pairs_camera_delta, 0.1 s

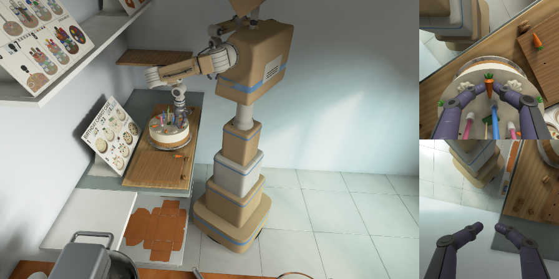R 27 -424 1794, -3 78 62, -99 5 -12, 19, tips 0 -18 146, 0 17 146. L -174 -85 1567, -3 78 62, -55 51 -66, 10, tips 0 14 146, 0 -13 147. Base. Camera 1893, 3 -78 -62

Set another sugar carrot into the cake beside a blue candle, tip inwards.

R: position x=+0 y=+0 z=+0 grip=+1 thumb thumb_x=+0 thumb_y=+0 thumb_z=+0 index index_x=+0 index_y=+0 index_z=+0 | L: position x=+0 y=+5 z=+4 rotation rx=+0.1 ry=+0.0 rz=+0.0 grip=-10 thumb thumb_x=+0 thumb_y=-2 thumb_z=-2 index index_x=+0 index_y=+3 index_z=-1 | base forward=+0 left=+0 turn_left=+0.0
